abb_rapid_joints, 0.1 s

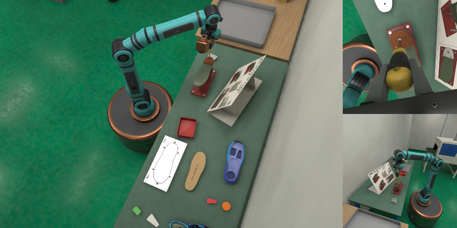R joints -28 -4 85 -1 99 130, 535 253 322, 0 -2 -100, 98 -20 0, 31. Base. Camera 750 -811 1588, -21 38 -90, 95 31 -9
MoveAbsJ [-28.4,-4.1,85.0,-0.9,99.4,129.6], vmax, fine, tool0;
g_MoveTo 31.2;
Set_base [0.0,0.0,0.0];

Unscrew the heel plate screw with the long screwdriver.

MoveAbsJ [-28.4,-4.2,85.5,-1.0,98.9,116.3], vmax, fine, tool0;
g_MoveTo 21.6;
